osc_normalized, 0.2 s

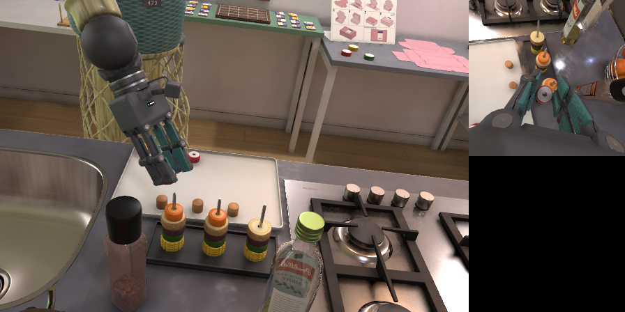R 948 -213 168, 49 29 -82, 51 -86 0, 32. Base. Camera 1476 -419 592, -70 44 -56, 46 88 11

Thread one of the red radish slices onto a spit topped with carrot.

[0.046, -0.063, 0.051, 0.000, 0.000, 0.000, 0.47, 0.000, 0.000, 0.000]
